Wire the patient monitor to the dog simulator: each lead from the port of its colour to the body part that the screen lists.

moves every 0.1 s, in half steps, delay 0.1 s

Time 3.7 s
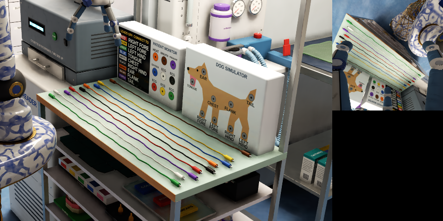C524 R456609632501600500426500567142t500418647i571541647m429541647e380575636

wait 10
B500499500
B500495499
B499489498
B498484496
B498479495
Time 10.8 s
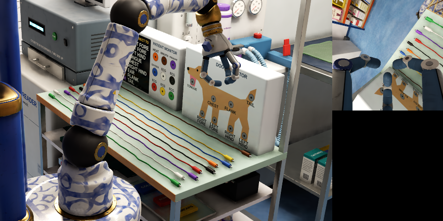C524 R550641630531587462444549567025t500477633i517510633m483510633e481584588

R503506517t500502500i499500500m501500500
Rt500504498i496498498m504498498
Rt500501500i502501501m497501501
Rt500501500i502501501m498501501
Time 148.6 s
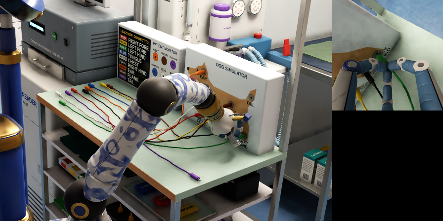C524 R566697654553574541442567454004t500490631i509505634m491505635e500625558

R503496505e504502502
R505498504e503502501
R506502501t500501501i500500498m500500498e503502501
R506502501m500500497e503502501
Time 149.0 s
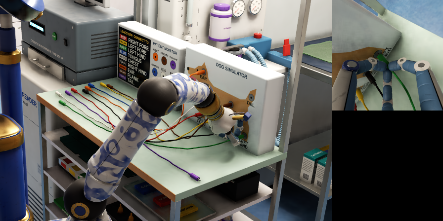C524 R566697654553574541442567454005t500489632i509505634m491505635e501625558

Rt500501500i500499498e503502501
Ri500499498
Rm502499498
Ri499498498m503499498
R503498501505500492500i498499498m502499498
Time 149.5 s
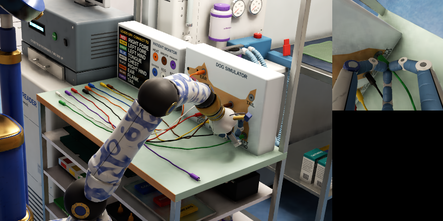C524 R567697655553574541442567454006t500490632i510506633m490506633e501626558

R504498500510500486500t500503498i495497496m505497496
R503498501514500484500t500506496i490495493m509495493
R504498502514500484500t500508495i487493491m513493491e479490504
R507500503512500485500i486493490m513492490
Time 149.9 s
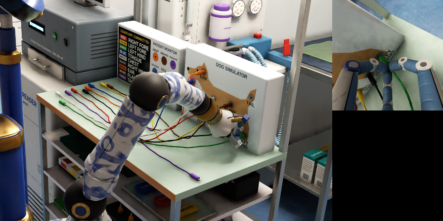C524 R567696655560565546449576460005t500493630i510505632m490506632e496623559

R508500505509498487500i487493491
R510500508505498492500t500503498i488495492m512494492e515506498
R513502509t500502499i489495493m511495493e526512493
Rt500501499i490496494m510495494
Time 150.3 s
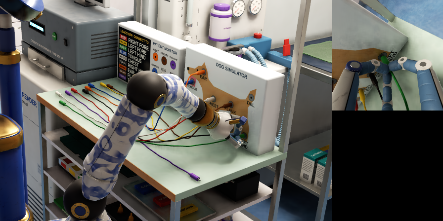C524 R568696655564558550455582464003t500495629i510505632m489505632e494622559

Rt500501500i491496495m509496495
hold
hold
R505502504i495498498m505498498
R500500500t500499500i500499500m501500500
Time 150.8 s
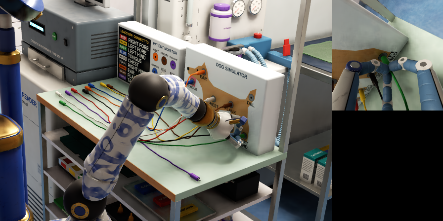C524 R568696655564557550455582464003t500495629i510505632m490505632e496623558

R499504498500502500500i501500500m499500500
R498506497t500498500i501501500m499501500
R496506498501502502500
Rt500497500i499500500
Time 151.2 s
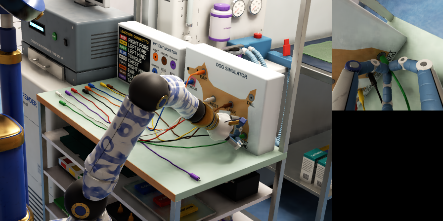C524 R568697655565557550455582464005t500494629i511505632m489505632e495623558

Rt500497501i499500500
Rt500499504i498500501m502499501
Rt500501503i496499501m504498500
Rt500503502m504498500
Rt500504501i499500500m501500500
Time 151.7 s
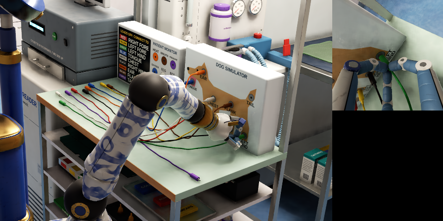C524 R567697655565558550454582465005t500492632i510505633m490506633e495623558

Rt500502499i495497496m506497496
Rt500504495i490494491m510494491
Rt500507493i486492487m514492487
Ri486493488m514493488
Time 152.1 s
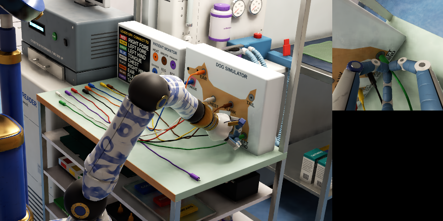C524 R567697655565558550454582465002t500495631i509505633m490505633e495622558

Rt500506496i486493489m514493489
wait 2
R504500502
R507502503
R509504506
R513504509
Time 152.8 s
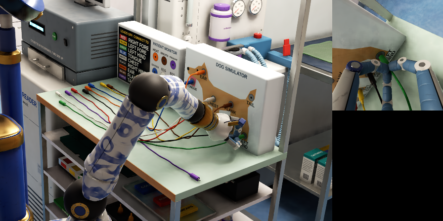C524 R567697655565558550454582465002t500495630i509505633m490505633e496623558

R515502509
R516500511
R518500514
R518502514
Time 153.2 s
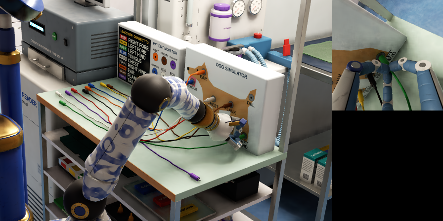C524 R568697655565558550454582465002t500496629i509506632m490506633e497624559

hold
hold
R513502509i487491491m513492491
R509502506t500502500i490493494m511493494
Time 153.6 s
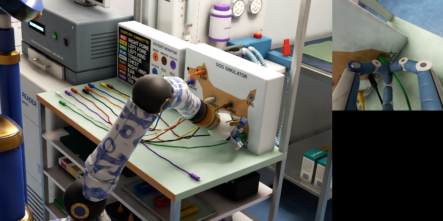C524 R569697656565558550454582465002t500497628i509507632m490507632e498624559

R504500502t500500501i492494495m509494495
R499500498i493495496m507495496
R499500498t500499501i494495496m506496496
R500500500t500499501i495497497m505497497
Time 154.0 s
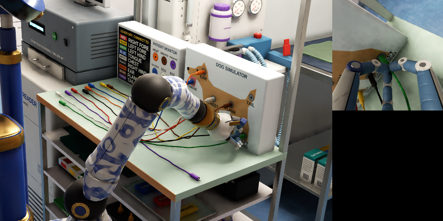C524 R568697655565558550454582465002t500496630i509506633m490505633e497623558

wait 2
Rt500498501i497498498m503499498
Rt500494502i501501499m499501499
Rt500489502i506503499m495504499
Rt500488502i507504500m493505500
Rt500490502i506504501
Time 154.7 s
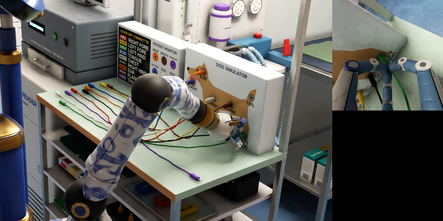C524 R568697655565558550454582465007t500490631i510506632m489506632e497623558

Rt500496501
Rt500499500
hold
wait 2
R496498498
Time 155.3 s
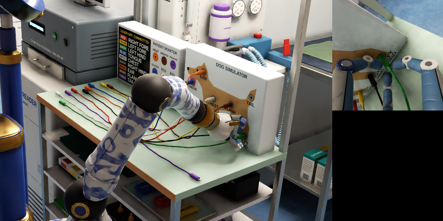C524 R568697655565558550454582465022t500481633i516509633m483510633e497623558

R494496494
R490494492
R485492488500502500500
R479490485501508502500
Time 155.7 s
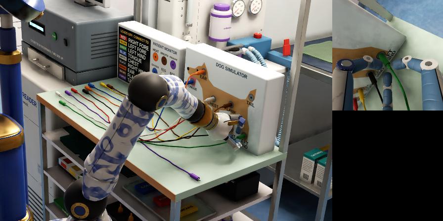C524 R566696654565558550454582465022t500481633i516509633m483510633e495622558

R478486483500516504500e459482509
R473486479500526507500
R469484477499532510500
R464484473500536512500
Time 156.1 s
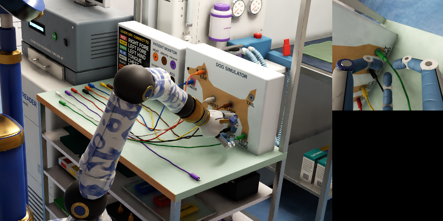C524 R561693649569560540446580473022t500481633i516509633m483510633e486619559

R460484471500536512500
R457484465500536512500
R456486464500538512500
R456488464500538512500
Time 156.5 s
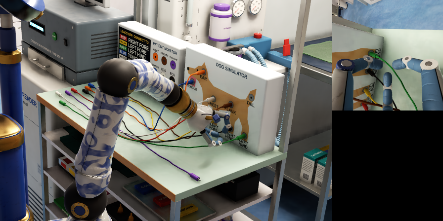C524 R552690642572566521434575490022t500481633i516509633m483510633e476616561

R459488464501536513500
R458490463501536513500
R457492461499538513500
R458496460499538513500
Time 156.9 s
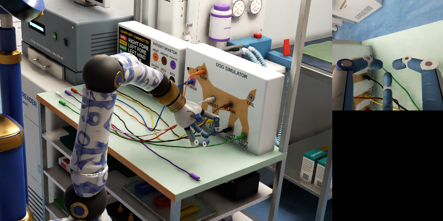C524 R542688633569572503428568511022t500481633i516509633m483510633e467614562

R458500460501538513500
R460502459500538512500
R463508460500536512500
R468514461501536513500e507502500
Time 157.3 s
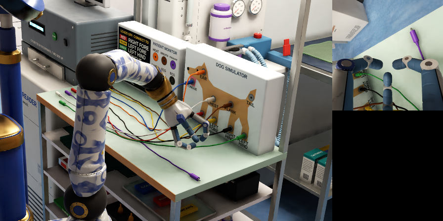C524 R532689624560578485428562531022t500481633i516509633m483510633e463614563

R472518463501538513500e529502498
R481522469499538513500e554506499
R490526476499536513500e571510500
R497528483500534512500e570512503
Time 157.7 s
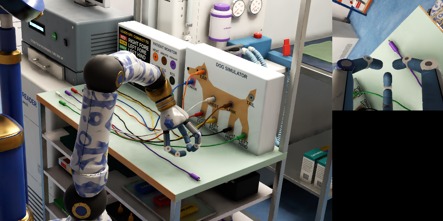C524 R526693617546583470434555551022t500481633i516509633m483510633e468615563

R500524488501528509500
R500520493500520507500
R501516494500510504500
R502510496501504502500
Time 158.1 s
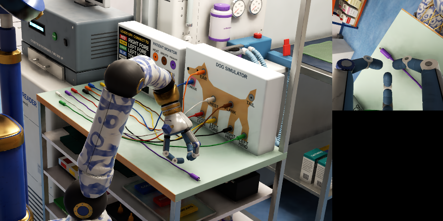C524 R526699614534586463441551563022t500481633i516509633m483510633e480617564

hold
hold
hold
R507506493
R515516486
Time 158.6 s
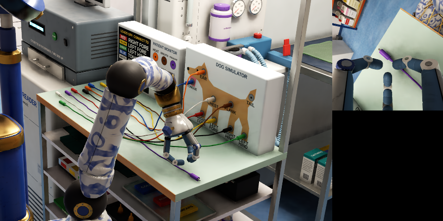C524 R526700614534586463442550564022t500481633i516509633m483510633e481617564

R515530483
R512540485
R508536490
R502526496
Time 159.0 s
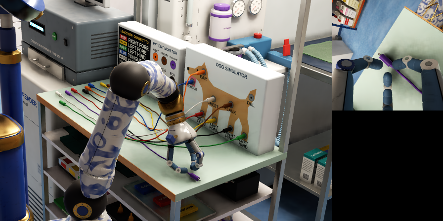C524 R529706610534586463442550564022t500481633i516509633m483510633e484618563

R502514499
Ri498499500m502499500
R500506500i496499501m504499501
R500508500
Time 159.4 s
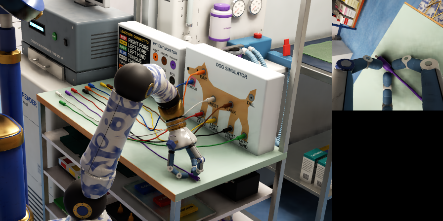C524 R529709610534586463442550564021t500481632i516508632m484508632e486619563

Ri496499501m504499501
R499508503t500500501i496499500m504499500
Ri498500500m502500500
Rt500504498i496499497m504499497
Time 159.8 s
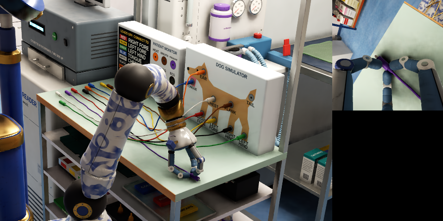C524 R529709610534586463442550564015t500479632i512505632m488506632e487619563

hold
R500506500
R500504500t500503500
R500502500t500501501
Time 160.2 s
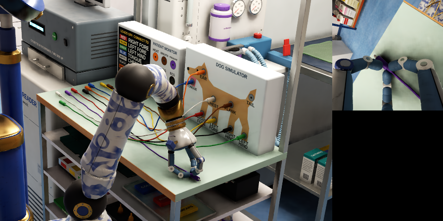C524 R529709610534586463442550564012t500482630i511504631m489505631e487619563

R500498500
R500496500
R500492500t500501501i497499499m503499499
R500486500t500502501i496499499
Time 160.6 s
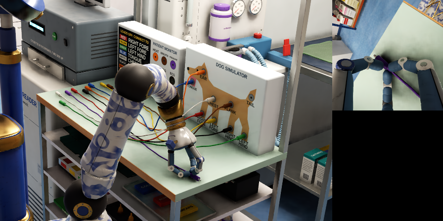C524 R529709611534586463442550564010t500483631i510505631m490505630e487619563

R500480500t500503499i496498498m504498498e481494500
R500478500t500504499i495498498m505498498
R499478498i494497497m506497497
R502480499t500503499i493497496m507497496
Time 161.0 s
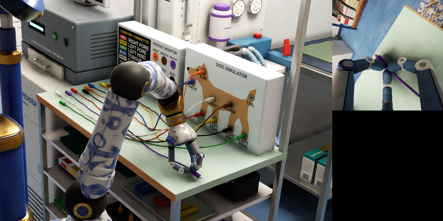C524 R529705611534586463442550564008t500485631i509504631m490505631e483618563

R500488500t500504498i492496495m508496495
R500496500t500504498i491496494m509496494
Rt500504498i490496493m510496493
Rt500503499i489497493m511496493
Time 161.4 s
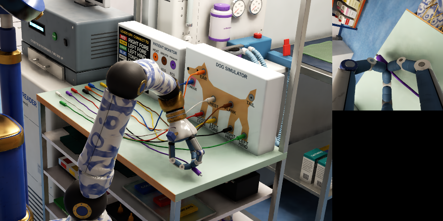C524 R529702610534586463442550564004t500489629i509502631m491503631e482617563

Rt500503500i488496493
Rt500503499i487496491m512496492
R500494500500494500500t500504499i486495491m513495491
R500484500499488498500t500505498i485495489m514495490
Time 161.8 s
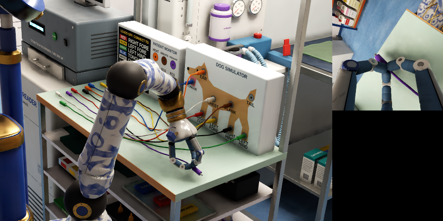C524 R529702610534586463442550564002t500491629i509502632m491502632e482617563

R500476500500480496500i486495490
R501470502500474496500t500504499i487496491m513496492
R503460505499468494500t500502500i489497493m511497493
R506454510499466494500t500501501i491498495m509498495
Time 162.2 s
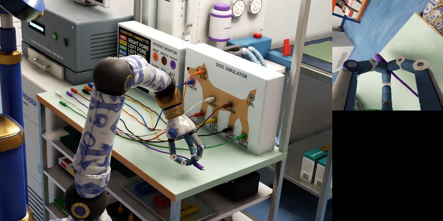C524 R529697611541585468434552555002t500491629i509502633m491502633e471615562

R510448515500466493500t500500501i492498496m507498496e395500521
R514442519500466493500t500499501i493499497m506499497e424504510
R518438524500466493500i494499497
R519440531500466493500t500499501m505499497
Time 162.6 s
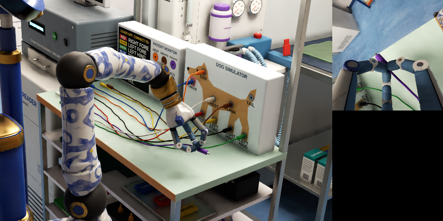C524 R532686614552583480425556536002t500491631i508502634m491503633e450614565

R523444533499466494500t500499501i495500497
R524444535497466492500i495500498m505500498
R528448537499466491500t500499501i496500498m504500498e498502501
R530452540500466493500
